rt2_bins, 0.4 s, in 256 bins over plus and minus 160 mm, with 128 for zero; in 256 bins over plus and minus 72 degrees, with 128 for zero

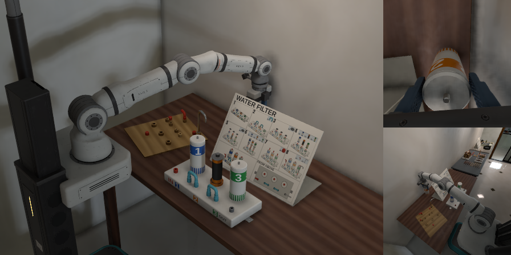R 802 -147 123, -1 0 -100, 100 4 -1, 64. Base. Camera -796 -1515 1375, 56 63 -54, 75 -67 0

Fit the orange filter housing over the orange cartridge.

0 128 127 127 128 128 128 141 128 128 128
